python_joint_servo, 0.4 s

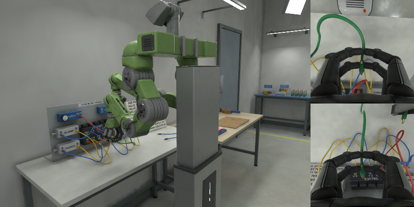R joints -21 4 87 27 71 -161 3, 518 -33 266, 0 0 -100, 2 100 0, 0, tips 19 -9 132, 18 7 132, -18 11 129, -18 -12 130. L joints -16 -41 82 73 65 -153 -8, 389 110 156, -1 0 -100, -2 100 0, 0, tips 18 9 132, 18 -6 131, -18 -12 129, -18 10 129. Torso joints 805. Base. Camera -588 866 578, 64 -75 -16, -76 -65 -2
right.servo_j([-0.361, 0.067, 1.513, 0.465, 1.244, -2.807, 0.058])
right.gripper.move(0.000)
right.move_thumb(0.019, -0.009, 0.132)
right.move_index(0.018, 0.007, 0.132)
right.move_middle(-0.018, 0.011, 0.129)
right.move_ring(-0.018, -0.012, 0.130)
left.servo_j([-0.274, -0.717, 1.440, 1.280, 1.137, -2.679, -0.146])
left.gripper.move(0.000)
left.move_thumb(0.018, 0.009, 0.132)
left.move_index(0.018, -0.006, 0.131)
left.move_middle(-0.018, -0.012, 0.129)
left.move_ring(-0.018, 0.010, 0.129)
torso.move(0.805)
base.move(0.000, 0.000, 0.000)

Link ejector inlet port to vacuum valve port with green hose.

right.servo_j([-0.362, 0.064, 1.517, 0.464, 1.245, -2.808, 0.060])
right.move_thumb(0.019, 0.013, 0.113)
right.move_index(0.018, -0.025, 0.102)
right.move_middle(-0.018, -0.018, 0.106)
right.move_ring(-0.018, 0.018, 0.105)
left.servo_j([-0.273, -0.720, 1.440, 1.283, 1.138, -2.679, -0.147])
left.move_thumb(0.018, -0.013, 0.113)
left.move_index(0.018, 0.025, 0.103)
left.move_middle(-0.018, 0.018, 0.106)
left.move_ring(-0.018, -0.018, 0.106)
base.move(0.007, -0.006, 0.000)
